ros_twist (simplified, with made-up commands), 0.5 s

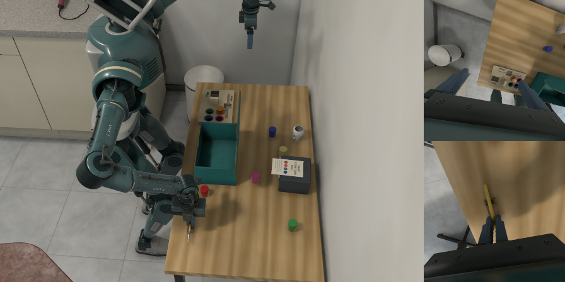R 271 -464 28, 0 0 -100, 100 -6 0, 7. L 481 253 297, 0 0 -100, 0 -100 0, 110. Base. Camera 407 -1286 1346, -4 67 -74, 100 3 -3

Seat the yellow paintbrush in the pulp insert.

right_twist: {linear: {x: 0.045, y: 0.138, z: 0.134}, angular: {x: 0.00, y: 0.00, z: 0.00}}
right_gripper: {position: 0.005}
left_twist: {linear: {x: 0.000, y: 0.000, z: 0.000}, angular: {x: 0.00, y: 0.00, z: 0.00}}
left_gripper: {position: 0.110}
cmd_vel: {linear: {x: 0.000, y: 0.000}, angular: {z: 0.000}}
